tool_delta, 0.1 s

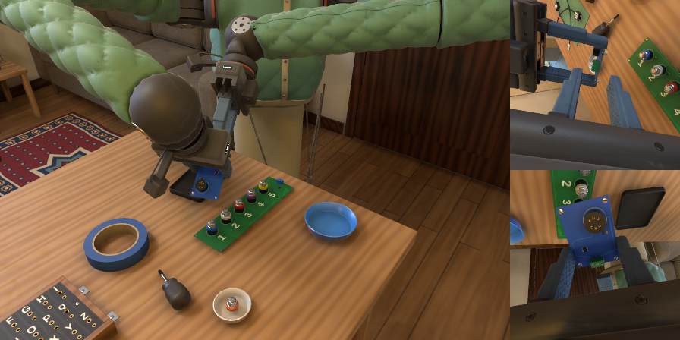R -80 404 573, 16 82 55, -96 -1 29, 49. L -66 372 621, -23 58 -78, 16 82 55, 30. Camera 556, -1 58 81, 100 1 0

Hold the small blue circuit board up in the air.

R500500500500500500490 L501500501
